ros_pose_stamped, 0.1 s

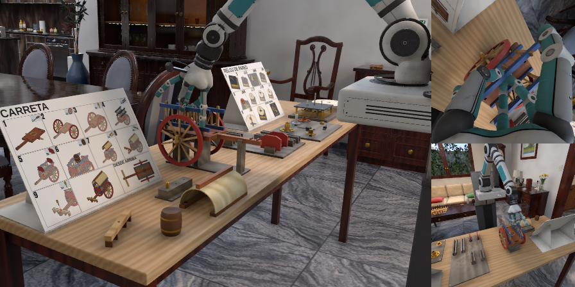R 673 82 1000, 41 -1 -91, -3 -100 -1, 5, tips 0 -10 146, 89 -29 145, 6 8 146, -6 9 146, -94 -31 143. Base. Camera -82 1272 1276, 46 -85 -27, -88 -48 3
pose: {position: {x: 0.6734, y: 0.0818, z: 0.9999}, orientation: {x: -0.977, y: 0.016, z: -0.211, w: 0.001}}
gripper: {position: 0.0050}
thumb: {thumb_x: 0.0000, thumb_y: -0.0104, thumb_z: 0.1456}
index: {index_x: 0.0894, index_y: -0.0292, index_z: 0.1447}
middle: {middle_x: 0.0061, middle_y: 0.0084, middle_z: 0.1459}
ring: {ring_x: -0.0063, ring_y: 0.0087, ring_z: 0.1456}
little: {little_x: -0.0939, little_y: -0.0306, little_z: 0.1435}
base: {forward: 0.0000, left: 0.0000, turn_left: 0.000}

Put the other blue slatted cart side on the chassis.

pose: {position: {x: 0.6733, y: 0.0821, z: 0.9948}, orientation: {x: -0.977, y: 0.015, z: -0.212, w: 0.001}}
gripper: {position: 0.0030}
thumb: {thumb_x: 0.0000, thumb_y: 0.0101, thumb_z: 0.1311}
index: {index_x: 0.0891, index_y: -0.0291, index_z: 0.1448}
middle: {middle_x: -0.0040, middle_y: -0.0093, middle_z: 0.1321}
ring: {ring_x: 0.0044, ring_y: -0.0069, ring_z: 0.1332}
little: {little_x: -0.0936, little_y: -0.0305, little_z: 0.1436}
